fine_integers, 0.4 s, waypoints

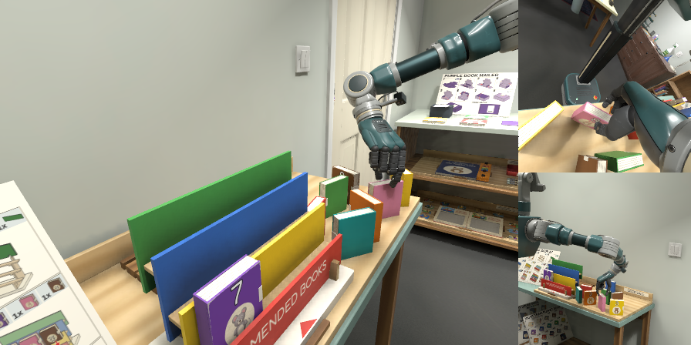R 382 -331 118, -2 2 -100, -78 63 3, 20, tips 15 22 124, 15 71 126, 6 43 74, -10 40 66, -22 39 59. Base. Camera 219 344 373, 59 -74 -34, -79 -61 -5
38235,-33081,11762,13533,-28240,-365,2049,1478,2194,12422,1505,7143,12564,623,4343,7414,-996,4043,6583,-2161,3916,5907,0,0,0

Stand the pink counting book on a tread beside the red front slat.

38236,-33051,10703,13536,-28242,-360,1122,1486,2834,12425,1510,6311,12574,618,4347,7428,-997,4042,6593,-2132,3853,5851,4,-24,0
